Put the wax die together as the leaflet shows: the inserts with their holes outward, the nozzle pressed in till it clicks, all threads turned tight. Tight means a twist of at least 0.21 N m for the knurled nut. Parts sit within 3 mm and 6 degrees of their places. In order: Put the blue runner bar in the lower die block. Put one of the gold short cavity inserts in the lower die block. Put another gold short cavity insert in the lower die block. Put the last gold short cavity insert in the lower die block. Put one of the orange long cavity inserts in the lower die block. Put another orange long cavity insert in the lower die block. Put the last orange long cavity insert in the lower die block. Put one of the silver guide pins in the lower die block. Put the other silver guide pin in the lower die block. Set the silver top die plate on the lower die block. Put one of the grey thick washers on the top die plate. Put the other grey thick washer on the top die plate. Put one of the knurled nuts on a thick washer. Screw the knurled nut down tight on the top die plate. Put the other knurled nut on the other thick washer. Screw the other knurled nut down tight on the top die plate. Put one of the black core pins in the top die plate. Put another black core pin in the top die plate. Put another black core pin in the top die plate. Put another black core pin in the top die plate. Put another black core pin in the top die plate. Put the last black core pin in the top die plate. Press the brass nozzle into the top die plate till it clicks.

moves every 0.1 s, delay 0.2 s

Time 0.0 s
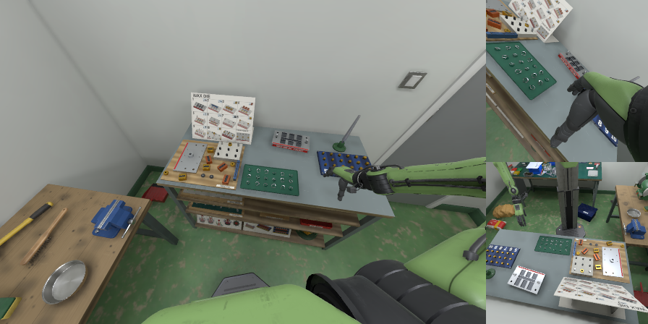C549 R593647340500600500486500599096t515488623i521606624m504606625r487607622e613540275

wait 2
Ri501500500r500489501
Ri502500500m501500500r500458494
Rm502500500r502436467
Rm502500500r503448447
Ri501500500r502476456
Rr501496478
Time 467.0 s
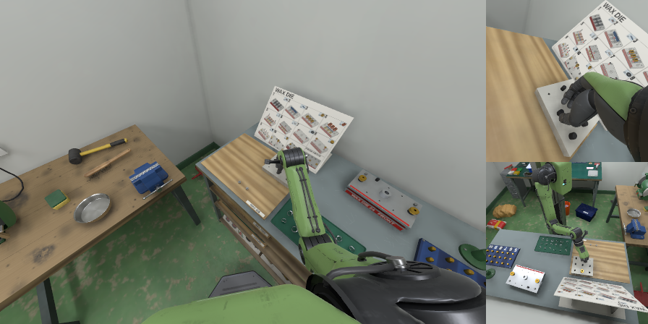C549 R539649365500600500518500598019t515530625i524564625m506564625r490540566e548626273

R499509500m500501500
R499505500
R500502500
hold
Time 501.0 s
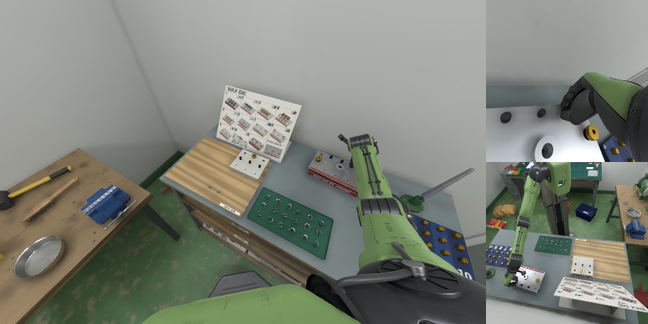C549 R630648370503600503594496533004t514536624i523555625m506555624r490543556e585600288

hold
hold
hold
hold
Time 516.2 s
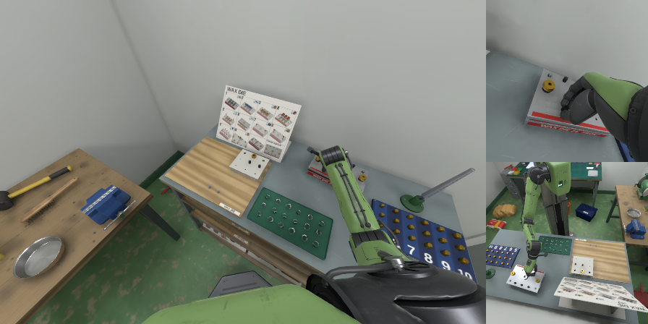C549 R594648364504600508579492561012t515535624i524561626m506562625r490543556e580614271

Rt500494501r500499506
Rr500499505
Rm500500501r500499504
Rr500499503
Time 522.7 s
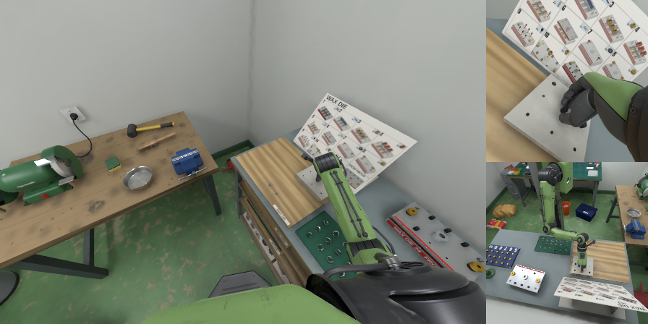C549 R586653354500600500580500560013t515532624i524561626m506561626r490540566e578618267

Rt500504500i500494500m500494500
Rt500501499i500498499m500498499
Rt501507498i499497499m500497498r500500499
Rt501513496i498495498m500495497r500500497
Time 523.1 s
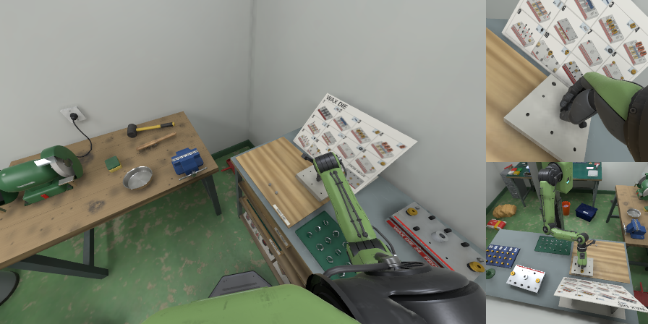C549 R586653354500600500580500560006t515534625i524555626m506556627r490540566e578618267

Rt502516494i498494497m499494496
Rt501515495i498493497r500500497
Ri499492497m499492496r500500497
Rm500492497
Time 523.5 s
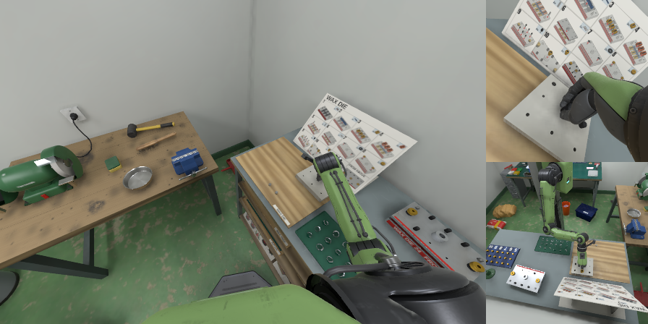C549 R586653354500600500580500560004t515537624i524556626m506556625r490540564e578618267

Ri498491497r500500497
hold
R499498500m500494498r500501497
R499490500500502500500
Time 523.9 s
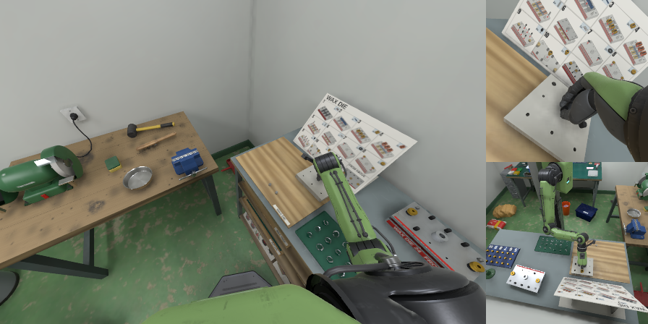C549 R586653354500600500580500560003t515537624i524556626m506554625r490540560e578618267

R500480500500505500500
R501470500501508500500m500494497r500501498
R503466500501510500500
R509468498500513500500
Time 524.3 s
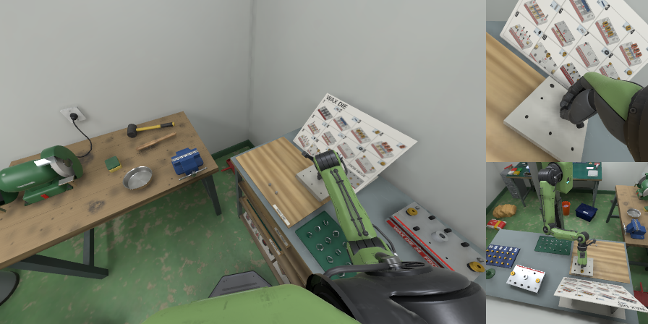C549 R586647354500600500583500556003t515537624i524556626m506554626r490541558e579616269

R516476496500516500500i498490496r500501499
R522486494500518500500
R525493493499518499500
R527498491499518499500
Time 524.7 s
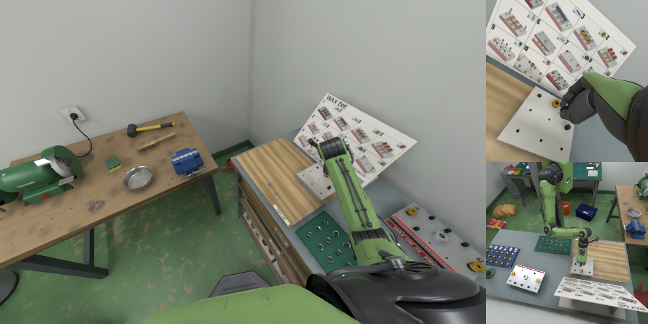C549 R591636353500600501592500539003t515537624i524556626m506554625r490543556e582612274

R528499491499518498500
R529500491499518498500
R529500491500517498500
R529500491501517497500
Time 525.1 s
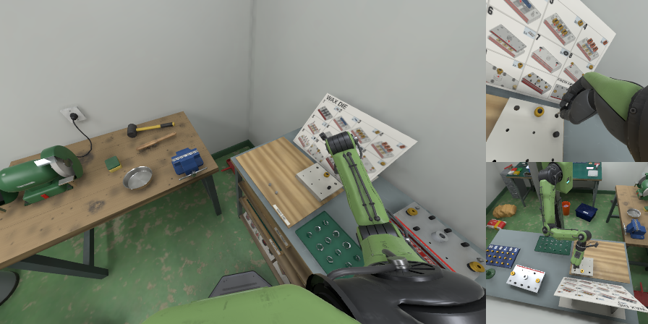C549 R601635350501600500599499514003t515537624i525555626m507554625r490543556e585608276

R528500491501516497500
R524499492501514498500
R520499494501512498500
R515499495501509498500
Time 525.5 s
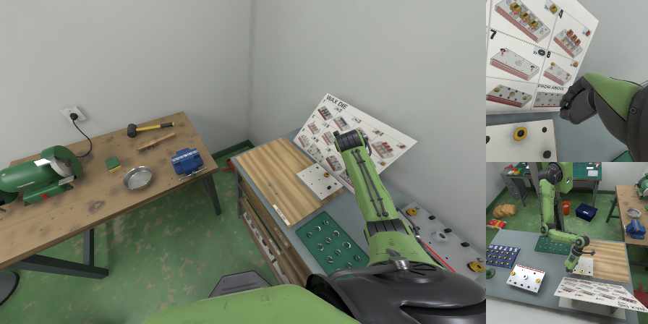C549 R613635346504600500599496491003t515537624i525555626m507554625r490543556e589605276

R511500495501506498500
R505500497500503499500
hold
R500500500
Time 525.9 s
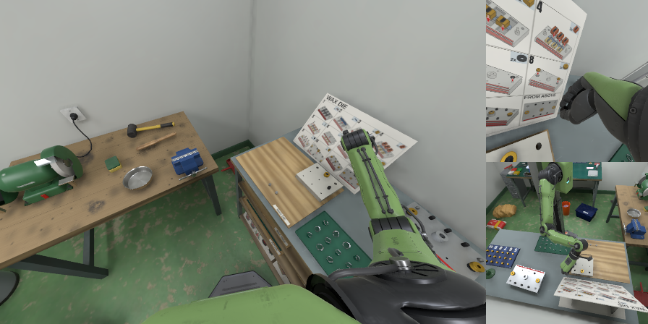C549 R619635344507600501598494479003t515537624i525555626m507554625r490543556e590603276

hold
hold
B500500492
B500500477
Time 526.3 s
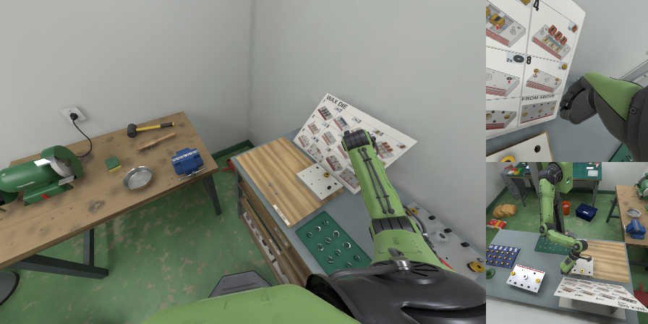C549 R619635344507600500598494479003t515537624i525555626m507554625r490543556e590603276

R500500499 B500500459
B500500444
R501500499 B500500433
R501500499 B500500427
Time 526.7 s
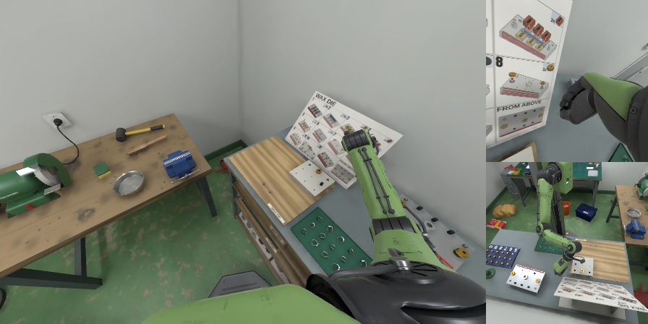C549 R619635344507600500598493479003t515537624i525555626m507554625r490543556e590603276

B500500426
B500500429
B500500436
B500500447
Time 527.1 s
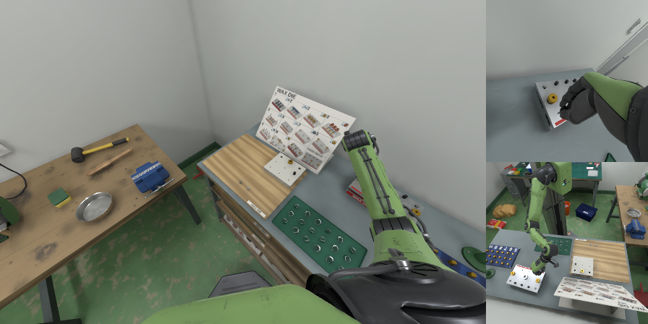C549 R619635344507600500598493479003t515537624i525555626m507554625r490543556e590603276

R499499500 B500500462
R499499501 B500500479
R498499501
hold
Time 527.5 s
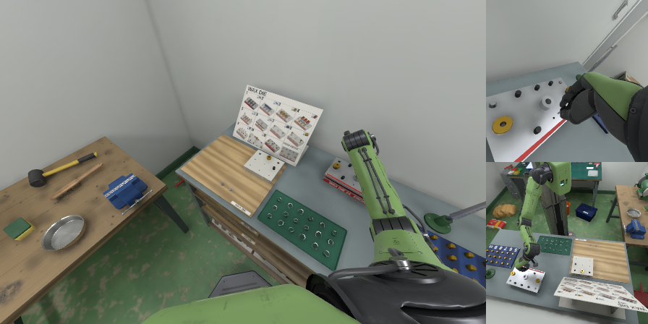C549 R619635344507600500598494479003t515537624i525555626m507554625r490543556e590603277

hold
hold
hold
R499504500499498500500
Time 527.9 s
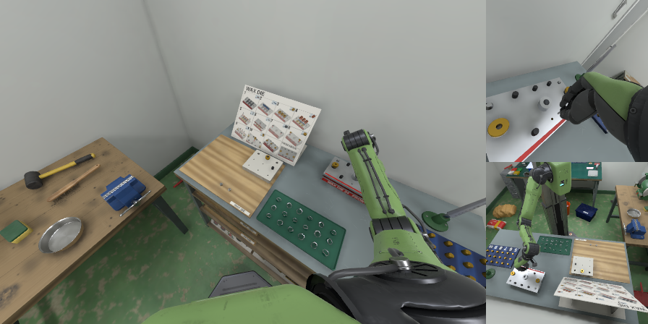C549 R619635344507600500598494479003t515537624i525555626m507554625r490543556e590603276

R498509501499496500500
R498513502499495501500
R499514502499495501500
R499512501499496501500
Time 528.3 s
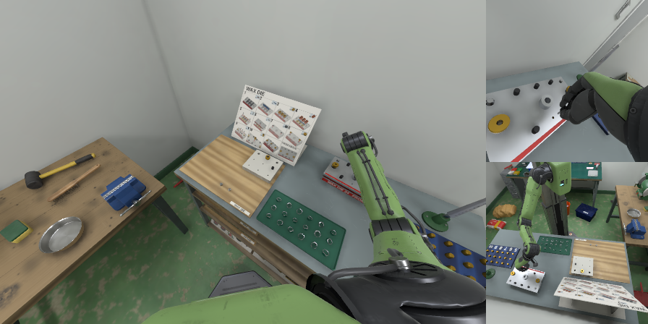C549 R619638345506600499598494484003t515537624i525555626m507554625r490543556e590604275

R499509500500497500500
hold
hold
hold
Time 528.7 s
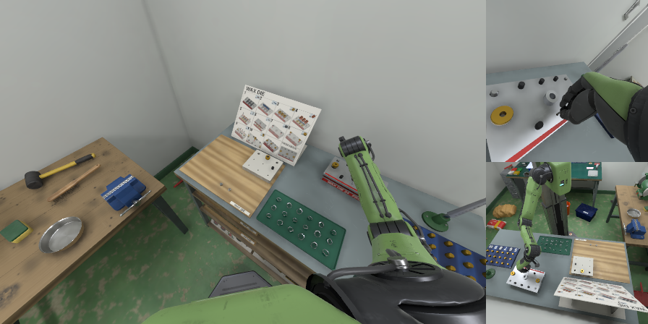C549 R618642345506600499599494488003t515537624i525555626m507554625r490543556e589606274

R500501500499499500500
R500502500499497500500
R500503500
R500502500
R500502500
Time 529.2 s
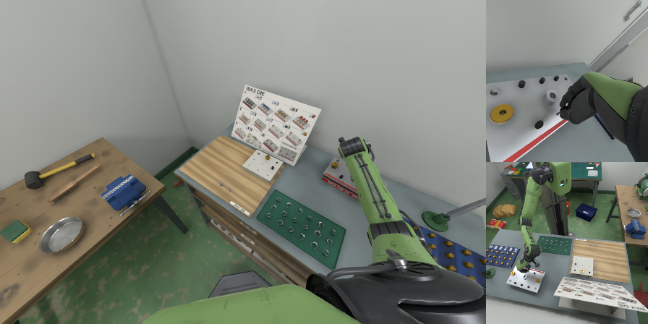C549 R618643345506600498599494490003t515537624i525555626m507554625r490543556e589606274

hold
R500502500
R500503499500499500500
hold
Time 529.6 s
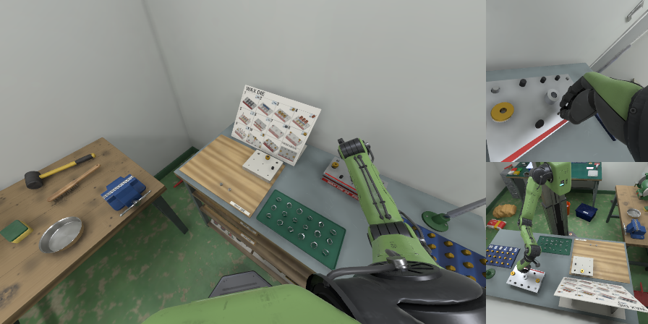C549 R618643345506600498599494491003t515537624i525555626m507554625r490543556e589606274

hold
hold
R500501500
R500503500
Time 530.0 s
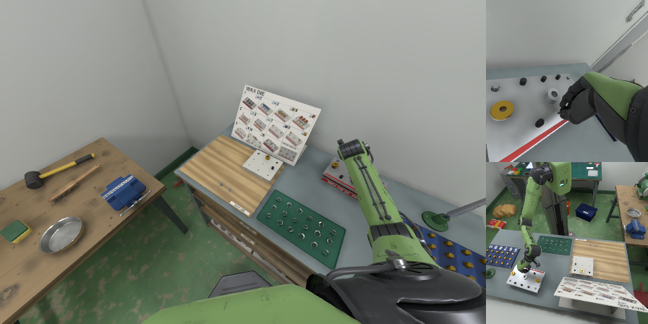C549 R618644345506600498599494492003t515537624i525555625m507554625r490543556e589606273

R500504500500499500500
hold
R500502500
R500503500500499500500
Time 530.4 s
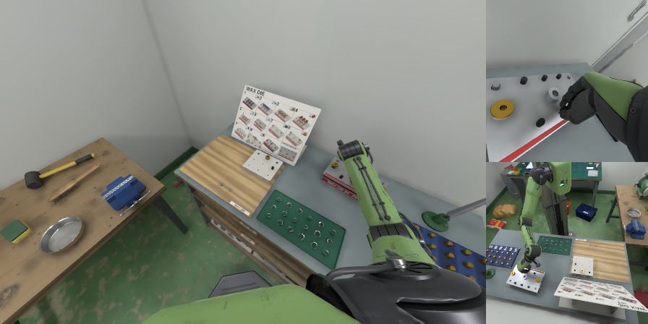C549 R619645345506600499600494492003t515537624i525555625m507554625r490543556e589606273

R500504500
hold
R500502500
R500503500500499500500
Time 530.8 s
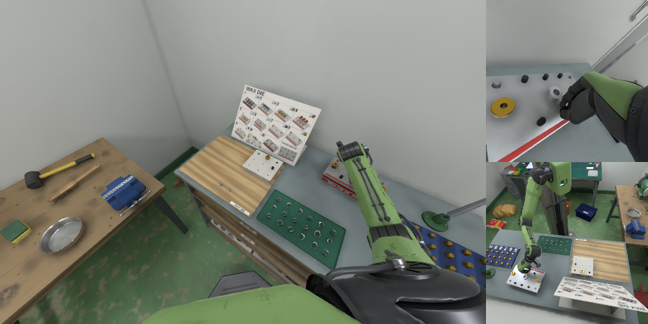C549 R619647345506600499600494493003t515537624i525555625m507554625r490543556e589607273

R500505500
R500506500500498500500m499495498
R499505500
hold
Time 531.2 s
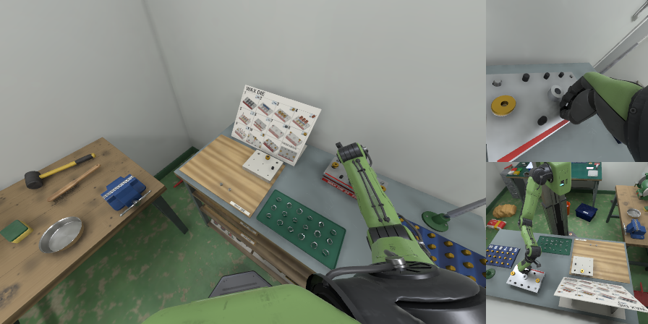C549 R619648345505600499600494495003t515537624i525555625m506554625r490543556e589607272

hold
hold
R500500500
hold
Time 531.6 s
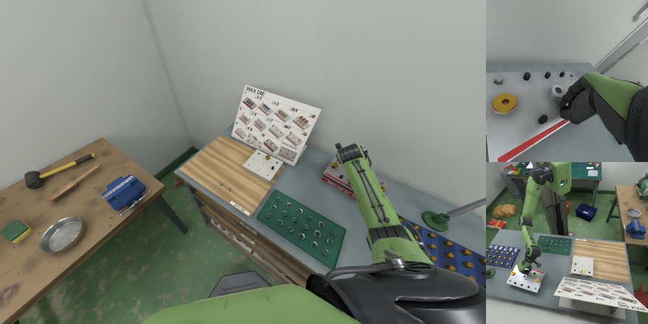C549 R619648345506600499600494496002t515537624i525555625m506554625r490543556e589607272

hold
hold
R500500500
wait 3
Rt501510497i498493497m500497498
Rt500503499i499498499m500499499
Rt500499500i500501500m500501500
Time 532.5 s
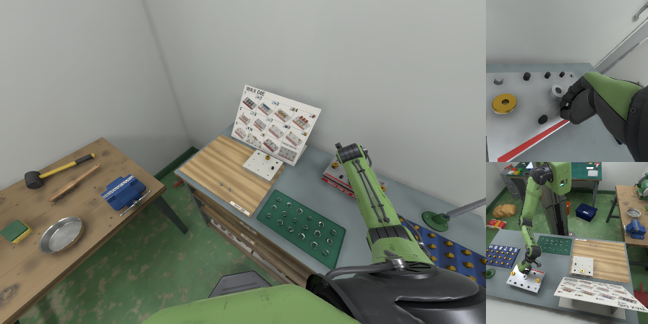C549 R618648345506600499600494496003t515537624i525555625m506554625r490543556e589607272

Rt500498500i500502500m500502500
Rt500497500i500503500m500504500
Rt500496500i500505500m500506500
Rt500494500i500508500m500510500r500498505
Rt500496500i499505500m500506500r500499505
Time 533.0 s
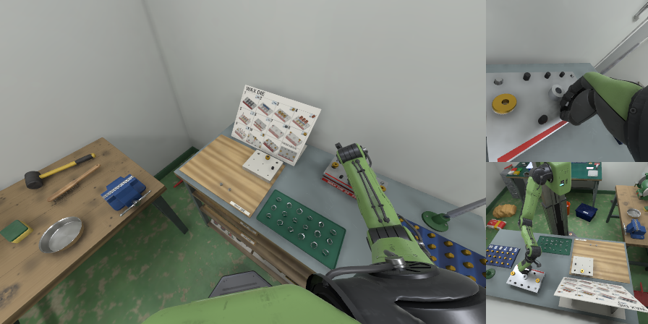C549 R618648345505600499600494496010t515533624i525559625m506558625r490543556e589607272

Rr500500506
Rm501500500r500499506
hold
hold
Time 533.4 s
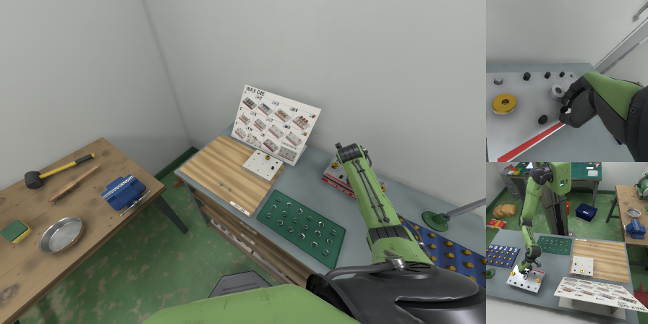C549 R618648345505600499600494496019t514530624i524564625m506564625r490542562e589607272

R500493500r500500501
R499486500499500499500r500500501
R492480503499497500500
R483480506499492501500
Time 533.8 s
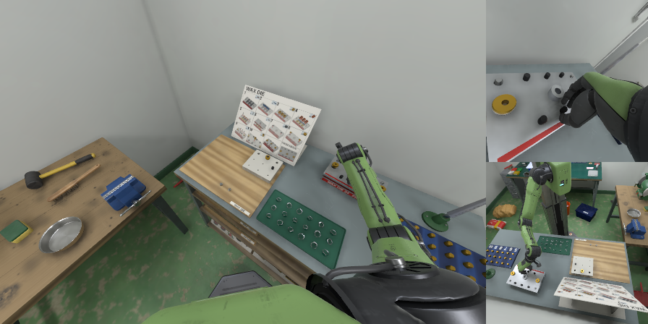C549 R618646345506600498600494495020t515529624i524564625m507564625r490540565e589607272

R473486510499487502500
R467494511498484503500
R464499512498482504500
R464499512498481503500
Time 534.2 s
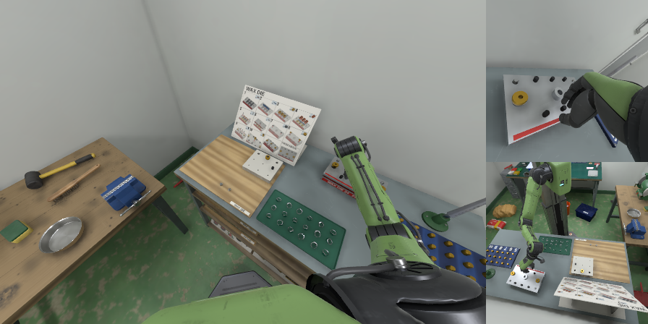C549 R609640348504600497599496511020t515529624i524564625m507564625r490540566e587608274

R465499511499481503500
R465500510499481503500
R464501510499481503500
R464500510499481502500
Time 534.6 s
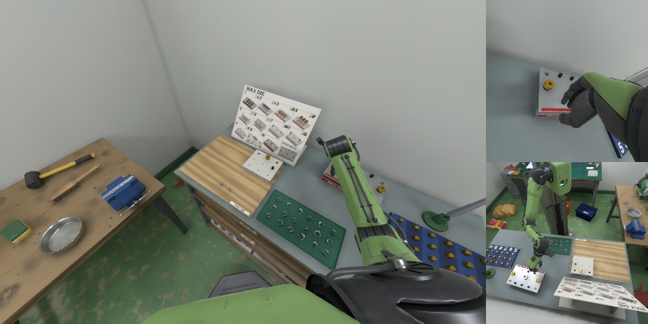C549 R595640353501600496593501537020t515529624i524564625m507564625r490540566e582612274

R464499510500481502500
R463499510501481502500
R461498511501481502500
R460497511502481502500
